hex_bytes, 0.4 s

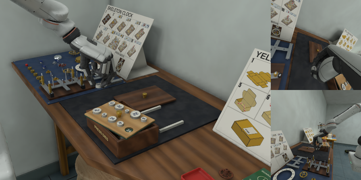R -136 460 976, 0 100 1, 100 0 7, 16, tips 22 46 176, 34 83 178, 9 84 178, -14 59 84, -31 57 76. Base. Camera 555, 0 45 89, 100 -1 0

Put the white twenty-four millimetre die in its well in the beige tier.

3BE96A7077F9804854FE6800800800800800800800800800800800800800800800800800800
